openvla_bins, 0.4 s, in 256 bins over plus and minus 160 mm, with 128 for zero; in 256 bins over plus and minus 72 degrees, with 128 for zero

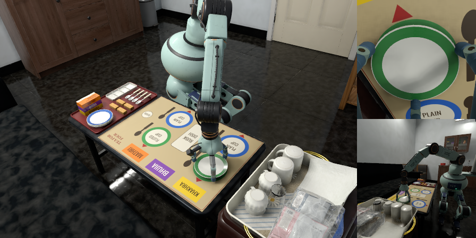R 125 173 1037, 9 79 61, -5 -61 79, 122, tips 0 -71 147, 59 32 148, -60 33 147. Base. Camera 1240, -8 -78 -62

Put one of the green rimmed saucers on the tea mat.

128 128 128 128 128 128 220 128 121 127 137 132 127 118 134 127 128 128 128
